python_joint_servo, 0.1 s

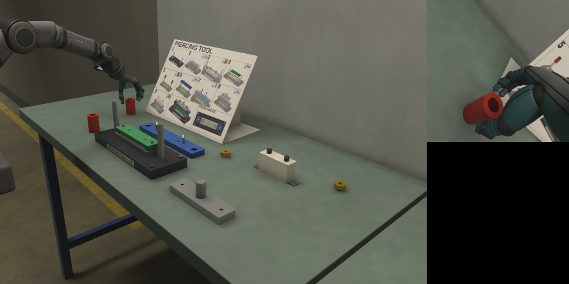R joints -17 53 2 60 -21 33 31, 667 181 57, 0 0 -100, 100 2 0, 53, tips 13 7 104, 20 72 105, 5 72 105. Torso joints 544. Base. Camera 0 -1093 500, 59 70 -40, 77 -64 2
arm.servo_j([-0.302, 0.923, 0.028, 1.052, -0.365, 0.568, 0.539])
arm.gripper.move(0.053)
arm.move_thumb(0.013, 0.007, 0.104)
arm.move_index(0.020, 0.072, 0.105)
arm.move_middle(0.005, 0.072, 0.105)
torso.move(0.544)
base.move(0.000, 0.000, 0.000)

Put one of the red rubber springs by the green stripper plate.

arm.gripper.move(0.047)
arm.move_thumb(0.013, 0.012, 0.104)
arm.move_index(0.020, 0.067, 0.105)
arm.move_middle(0.005, 0.067, 0.105)
